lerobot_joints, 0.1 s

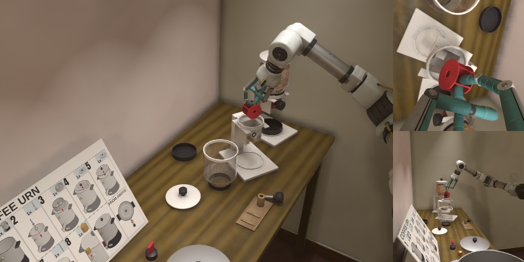R joints 62 99 -22 76 -107 96 -149, 451 -776 269, 25 -37 -89, 50 -74 45, 33, tips 0 53 155, 6 4 200, -6 4 200. Torso joints 199. Base. Camera 513 465 986, 9 -82 -56, -99 -11 -1
{"j1.pos": 61.6, "j2.pos": 98.9, "j3.pos": -21.8, "j4.pos": 76.2, "j5.pos": -106.7, "j6.pos": 96.5, "j7.pos": -148.6, "grip.pos": 19, "thumb_x.pos": 0.0, "thumb_y.pos": 53.1, "thumb_z.pos": 154.6, "index_x.pos": 6.4, "index_y.pos": 4.4, "index_z.pos": 200.4, "middle_x.pos": -6.4, "middle_y.pos": 4.0, "middle_z.pos": 200.4, "t1.pos": 199.2, "forward.pos": 0.0, "left.pos": 0.0, "turn_left.pos": 0.0}

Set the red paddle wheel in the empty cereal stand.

{"j1.pos": 61.2, "j2.pos": 99.1, "j3.pos": -22.5, "j4.pos": 76.3, "j5.pos": -107.4, "j6.pos": 95.5, "j7.pos": -147.9, "grip.pos": 17, "thumb_x.pos": 0.0, "thumb_y.pos": 53.0, "thumb_z.pos": 154.6, "index_x.pos": 2.6, "index_y.pos": 4.3, "index_z.pos": 199.4, "middle_x.pos": -2.7, "middle_y.pos": 3.6, "middle_z.pos": 199.3, "t1.pos": 199.3, "forward.pos": 0.1, "left.pos": 0.0, "turn_left.pos": 0.0}
